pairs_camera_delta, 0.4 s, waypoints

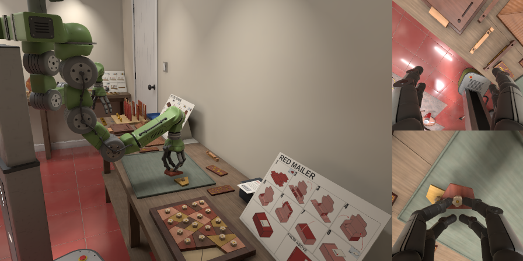R -106 174 1292, -4 95 32, -91 -16 37, 17, tips 19 -16 146, 18 16 147, -18 10 144, -18 -10 145. L -621 -133 1742, -4 95 30, 90 17 -40, 126, tips 18 74 147, 18 -74 147, -18 -74 147, -18 74 147. Base. Camera 640, 4 -95 -30

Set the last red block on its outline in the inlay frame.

R: position x=+37 y=+38 z=-108 rotation rx=-2.1 ry=+27.6 rz=+9.2 grip=-14 thumb thumb_x=+0 thumb_y=+5 thumb_z=-2 index index_x=+0 index_y=-6 index_z=-2 middle middle_x=+0 middle_y=+0 middle_z=+0 ring ring_x=+0 ring_y=+0 ring_z=+0 | L: rotation rx=+0.1 ry=+0.0 rz=+0.1 | base forward=+0 left=+0 turn_left=+0.0
